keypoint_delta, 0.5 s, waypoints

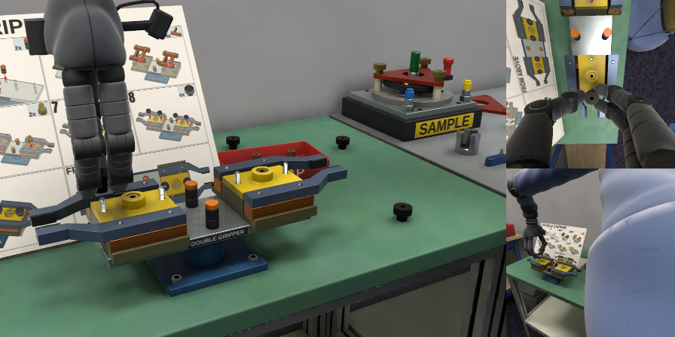R -156 223 545, 0 100 1, 39 0 -92, 14, tips 0 -20 176, 15 16 179, -15 17 178. Camera 362, 0 38 93, 100 0 0

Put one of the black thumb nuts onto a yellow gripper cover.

R501509500506501487496501512t500505498i500496499m500496499
